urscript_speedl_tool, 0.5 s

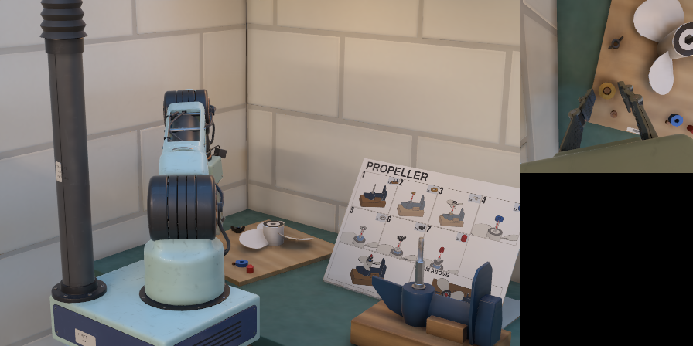R -135 684 2011, 8 98 17, 93 -1 -37, 54. Base. Camera 744, 0 26 96, 100 0 0

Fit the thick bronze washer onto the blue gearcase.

speedl(in_tool([-0.005, 0.000, 0.028, 0.01, 0.00, 0.00]), a=5)
rq_move(156)
set_base([0.000, 0.000, 0.000])
